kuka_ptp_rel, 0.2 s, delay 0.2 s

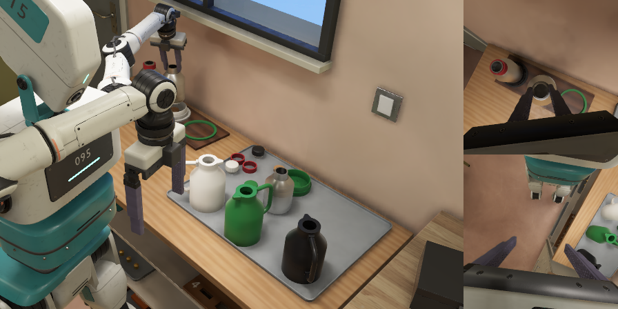R joints 136 17 -99 90 -47 96 -108, 371 -33 435, 0 0 -100, 0 100 0, 128. L joints 93 132 -76 40 -108 80 13, -195 864 227, -8 32 -95, 97 26 0, 42. Torso joints 390. Base. Camera 826 -650 1107, -36 73 -58, 88 47 5

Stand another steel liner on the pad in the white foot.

L: PTP_REL {A1 -0.02, A2 -0.05, A3 -0.02, A4 -0.11, A5 0.04, A6 -0.03, A7 -0.05}
L: GRIP(32.2)
